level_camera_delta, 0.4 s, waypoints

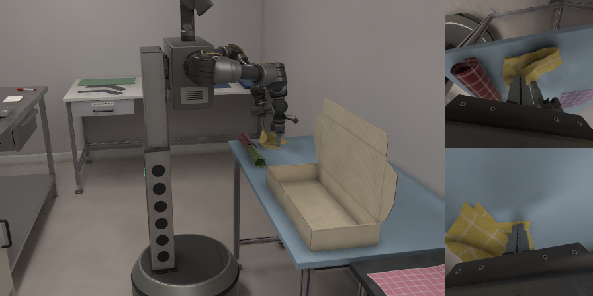R 284 760 2167, 0 100 0, -4 0 -100, 0. L 222 704 2261, 13 92 -36, 96 -21 -17, 2. Base. Camera 776, 0 34 94, 100 1 0

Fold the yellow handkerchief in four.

R500495500500500504526 L500500500500500500498 B500500500
